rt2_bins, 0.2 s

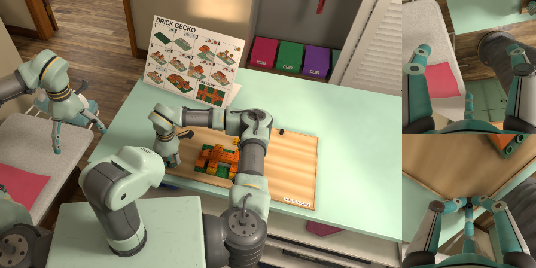R 463 -49 29, -1 0 -100, -99 17 1, 11, tips 0 -14 146, 12 7 146, -11 6 146. L 451 220 234, 0 0 -100, 0 -100 0, 142, tips 0 82 147, 71 -41 147, -71 -41 147. Base. Camera -209 -106 970, 65 -6 -76, -7 -100 2

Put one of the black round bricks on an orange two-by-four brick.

0 123 103 150 127 126 128 255 128 128 128 128 128 128 128 128 128 128 128 128 128 128 128 0 128 128 128 128 128 128 128 128 128 128 128 128
